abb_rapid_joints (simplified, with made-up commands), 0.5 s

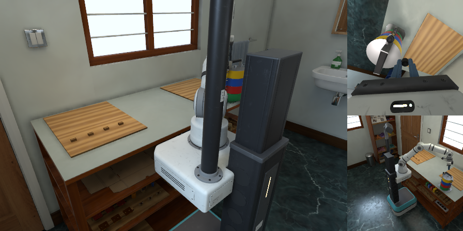R joints 55 35 65 -1 70 4, 446 -547 288, 9 -14 -99, 85 52 0, 18. Torso joints 484. Base. Camera -424 579 541, 69 -57 -43, -64 -77 -1
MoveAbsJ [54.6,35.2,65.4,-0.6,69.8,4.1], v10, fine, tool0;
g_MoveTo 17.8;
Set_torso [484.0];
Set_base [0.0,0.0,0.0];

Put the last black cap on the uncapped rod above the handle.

MoveAbsJ [63.5,50.8,37.5,-1.0,81.8,6.1], v300, fine, tool0;
g_MoveTo 10.0;
